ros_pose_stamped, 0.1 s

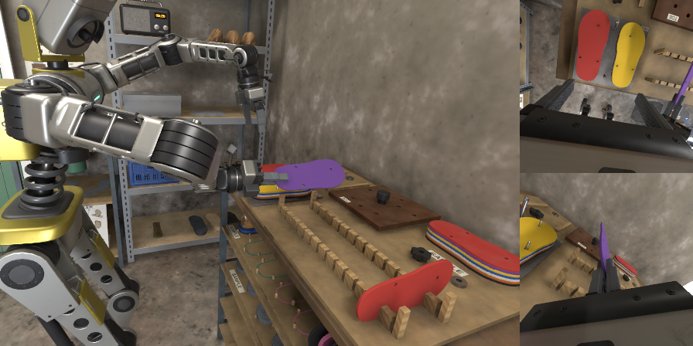R 566 -158 143, 100 -1 -3, 2 -59 81, 3. L 550 69 241, 21 1 -98, 7 -100 0, 110. Base. Camera 249 -863 439, 31 88 -35, 95 -31 7
right_pose: {position: {x: 0.5657, y: -0.1585, z: 0.1434}, orientation: {x: 0.642, y: 0.323, z: 0.620, w: 0.316}}
right_gripper: {position: 0.0033}
left_pose: {position: {x: 0.5502, y: 0.0685, z: 0.2413}, orientation: {x: -0.994, y: -0.034, z: -0.104, w: 0.004}}
left_gripper: {position: 0.1100}
base: {forward: 0.0000, left: 0.0000, turn_left: 0.000}

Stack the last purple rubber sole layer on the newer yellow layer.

right_pose: {position: {x: 0.5637, y: -0.1106, z: 0.1408}, orientation: {x: 0.611, y: 0.372, z: 0.593, w: 0.370}}
right_gripper: {position: 0.0000}
left_pose: {position: {x: 0.5501, y: 0.0688, z: 0.2407}, orientation: {x: -0.994, y: -0.034, z: -0.104, w: 0.004}}
base: {forward: -0.0001, left: 0.0000, turn_left: 0.000}
